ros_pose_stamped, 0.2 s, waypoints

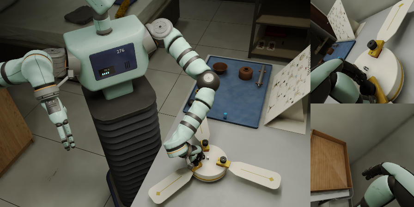R 471 -240 1336, 0 0 -100, 100 0 0, 81, tips 13 -10 103, 18 89 104, 3 90 105. L 435 185 901, 0 0 -100, 35 -94 0, 35, tips 13 -16 104, 18 -63 106, 3 -63 105. Base. Camera 1104 -167 1938, -71 22 -67, 38 92 -10
right_pose: {position: {x: 0.4712, y: -0.2404, z: 1.3361}, orientation: {x: 0.707, y: 0.707, z: 0.001, w: 0.001}}
right_gripper: {position: 0.0806}
right_thumb: {thumb_x: 0.0126, thumb_y: -0.0103, thumb_z: 0.1033}
right_index: {index_x: 0.0178, index_y: 0.0890, index_z: 0.1043}
right_middle: {middle_x: 0.0034, middle_y: 0.0896, middle_z: 0.1053}
left_pose: {position: {x: 0.4353, y: 0.1852, z: 0.9011}, orientation: {x: 0.984, y: 0.177, z: 0.000, w: 0.001}}
left_gripper: {position: 0.0346}
left_thumb: {thumb_x: 0.0127, thumb_y: -0.0156, thumb_z: 0.1043}
left_index: {index_x: 0.0179, index_y: -0.0629, index_z: 0.1057}
left_middle: {middle_x: 0.0031, middle_y: -0.0627, middle_z: 0.1049}
base: {forward: 0.0000, left: 0.0000, turn_left: 0.000}

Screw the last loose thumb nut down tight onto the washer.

right_pose: {position: {x: 0.4713, y: -0.2409, z: 1.3359}, orientation: {x: 0.707, y: 0.707, z: 0.000, w: -0.001}}
left_pose: {position: {x: 0.4361, y: 0.1847, z: 0.9021}, orientation: {x: 0.918, y: 0.398, z: 0.000, w: 0.001}}
left_gripper: {position: 0.0349}
left_thumb: {thumb_x: 0.0131, thumb_y: -0.0159, thumb_z: 0.1043}
left_index: {index_x: 0.0178, index_y: -0.0631, index_z: 0.1057}
base: {forward: -0.0003, left: 0.0003, turn_left: 0.000}
